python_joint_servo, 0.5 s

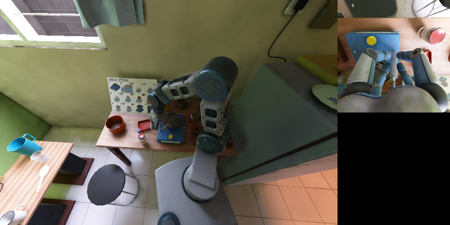R joints 32 -78 9 128 0 43 16, 408 129 127, 0 0 -100, 87 50 0, 27, tips 0 -23 158, 23 0 157, 0 23 157, -23 0 157. Torso joints 485. Base. Head -11 52. Camera 13 149 773, 60 -12 -79, -19 -98 0
arm.servo_j([0.551, -1.353, 0.159, 2.233, -0.005, 0.747, 0.280])
arm.gripper.move(0.027)
arm.move_thumb(0.000, -0.023, 0.158)
arm.move_index(0.023, 0.000, 0.157)
arm.move_middle(0.000, 0.023, 0.157)
arm.move_ring(-0.023, 0.000, 0.157)
torso.move(0.485)
base.move(0.000, 0.000, 0.000)
head.move(-0.192, 0.912)

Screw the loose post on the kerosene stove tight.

arm.servo_j([0.571, -1.379, 0.168, 2.221, 0.000, 0.748, -0.834])
arm.gripper.move(0.028)
arm.move_thumb(0.000, -0.024, 0.157)
arm.move_middle(0.000, 0.024, 0.156)
arm.move_ring(-0.024, 0.000, 0.157)
head.move(-0.190, 0.912)
